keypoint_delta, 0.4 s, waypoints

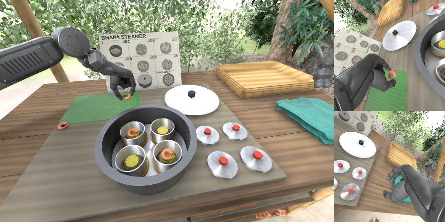R 346 138 242, 0 100 -1, 6 1 100, 33, tips 15 23 124, 23 71 125, 7 71 125, -10 40 66, -21 39 59. L -160 267 431, 0 100 0, -75 0 -67, 17, tips 15 -24 124, 15 -69 125, 7 -43 71, -10 -40 63, -22 -39 57. Base. Camera 381, -1 63 78, 100 1 0

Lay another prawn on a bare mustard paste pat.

R500500500500500496501501505t500499500i500500500m500500500r500500500l499500500 L528477474519501503480501495t500496499i500503499m500500500r500500500l500500500 B500500500
